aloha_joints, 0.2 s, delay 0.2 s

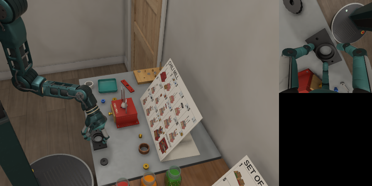R joints 48 -11 102 -22 -57 -143, 252 -241 25, 1 0 -100, -20 98 0, 72, tips 0 -44 152, 38 22 152, -38 22 152. Torso joints 812. Base. Camera -74 -985 1025, 45 59 -67, 81 -59 3
[0.834, -0.188, 1.780, -0.391, -1.003, -2.496, 0.48, 0.000, -0.044, 0.152, 0.038, 0.022, 0.152, -0.038, 0.022, 0.152, 0.812, 0.000, 0.000, 0.000]

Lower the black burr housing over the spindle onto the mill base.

[0.832, -0.188, 1.775, -0.397, -1.003, -2.491, 0.41, 0.000, -0.038, 0.152, 0.033, 0.018, 0.152, -0.034, 0.020, 0.152, 0.812, 0.000, 0.000, 0.000]
